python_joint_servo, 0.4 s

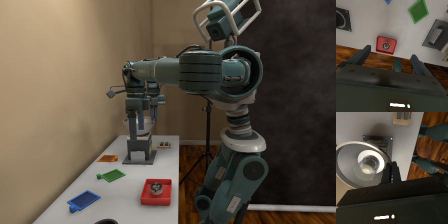R joints 86 21 -89 109 -93 91 -21, 380 -24 203, 0 0 -100, -95 -31 0, 4. L joints 90 67 -88 120 91 -93 55, 388 280 231, 0 1 -100, 3 -100 -1, 110. Torso joints 451. Base. Camera 220 909 425, 9 -98 -19, -100 -9 -1
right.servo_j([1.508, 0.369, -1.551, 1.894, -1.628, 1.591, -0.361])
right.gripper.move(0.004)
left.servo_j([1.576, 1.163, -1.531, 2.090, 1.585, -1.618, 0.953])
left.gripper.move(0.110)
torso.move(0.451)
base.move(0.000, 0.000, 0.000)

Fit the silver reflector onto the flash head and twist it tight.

right.servo_j([1.503, 0.308, -1.547, 1.863, -1.632, 1.598, -0.090])
right.gripper.move(0.000)
left.servo_j([1.575, 1.166, -1.531, 2.090, 1.585, -1.616, 0.949])
